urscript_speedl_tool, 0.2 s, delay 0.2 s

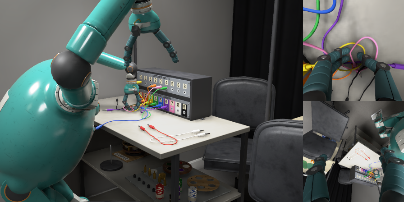R -3 98 959, 16 94 31, -96 7 27, 126, tips 0 -75 146, 12 74 147, -12 74 147. L -116 473 1823, 0 100 1, -95 1 -31, 17, tips 0 17 146, 12 -16 147, -12 -18 147. Base. Camera 490, 0 23 97, 100 0 0

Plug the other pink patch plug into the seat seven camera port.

speedl(in_tool([0.000, 0.000, 0.000, 0.00, 0.00, 0.00]), a=5) # right
rq_move(0) # right
set_thumb([0.000, 0.000, 0.000]) # right
set_index([0.000, 0.000, 0.000]) # right
set_middle([0.000, 0.000, 0.000]) # right
speedl(in_tool([0.000, 0.000, 0.002, 0.00, 0.00, 0.00]), a=5) # left
rq_move(232) # left
set_thumb([0.000, -0.016, -0.003]) # left
set_index([0.000, 0.013, 0.000]) # left
set_middle([0.000, 0.016, 0.000]) # left
set_base([0.000, 0.000, 0.00])
